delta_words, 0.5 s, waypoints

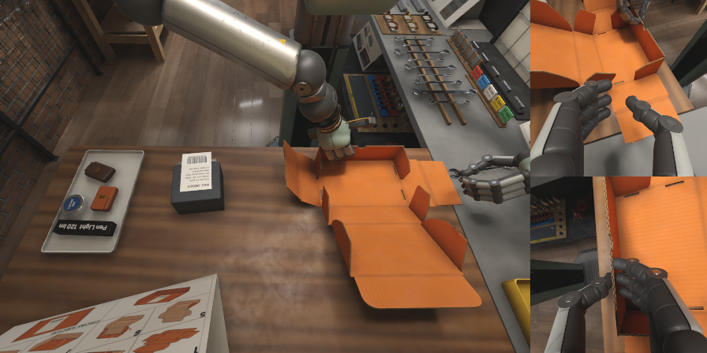R 226 548 422, 49 86 14, -1 17 -99, 0, tips 0 -12 142, 23 0 145, 0 3 144, -23 6 143. L 484 489 293, -73 66 17, 32 11 94, 19, tips 0 19 145, 23 -18 147, 0 -17 146, -23 -18 146. Base. Camera 612, 1 86 52, 100 -2 0

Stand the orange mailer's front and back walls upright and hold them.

R down 6 near 1 tipaway 0t500524487i500488494m500489495r500495498 L left 20 down 64 near 58 tipaway 8 ccw 4 tipleft 3 open 1t500499500i500500499m500500500r500501500 B500500500
